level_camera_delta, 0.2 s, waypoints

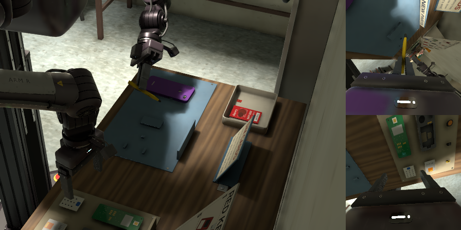R -169 875 788, 0 100 0, -54 0 -84, 92. L -53 859 1128, -13 49 -86, 48 -73 -49, 8. Base. Camera 1741, 3 65 76, 100 -4 0

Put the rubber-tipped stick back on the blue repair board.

R500500500 L494503467521507477492 B500500500
